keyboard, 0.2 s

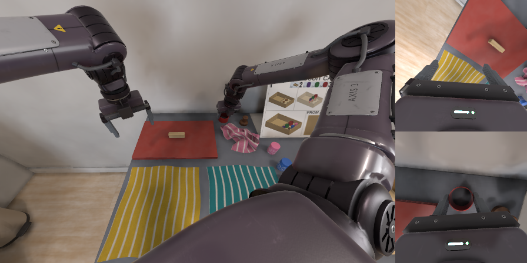R 151 504 569, -6 95 31, 98 0 20, 57. L -221 336 320, 0 100 0, 87 0 50, 110. Base. Head -30 48. Camera 534, 0 75 67, 100 0 0

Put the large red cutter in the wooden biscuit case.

R> r11 s1 x3
